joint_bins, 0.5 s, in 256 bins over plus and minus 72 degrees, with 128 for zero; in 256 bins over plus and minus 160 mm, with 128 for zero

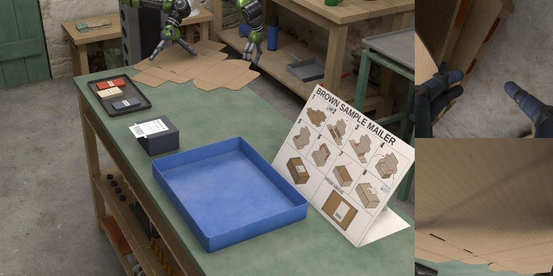R joints -43 -7 93 -47 -104 -38, 409 -85 858, 42 -9 -90, 6 100 -7, 126, tips 0 -104 126, 12 108 124, -12 104 128. L joints 4 10 75 -19 -88 -65, 545 245 830, 24 -30 -92, -39 84 -37, 55, tips 0 37 146, 12 -35 146, -12 -35 146. Torso joints 753. Base. Camera 2458 -1005 1878, -74 40 -54, 47 88 0

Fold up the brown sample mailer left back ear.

128 128 128 128 128 128 255 128 128 128 128 128 129 128 128 128 121 142 109 128 137 116 111 128 128 128 128 128 128 128 128 128 128 128 128 128
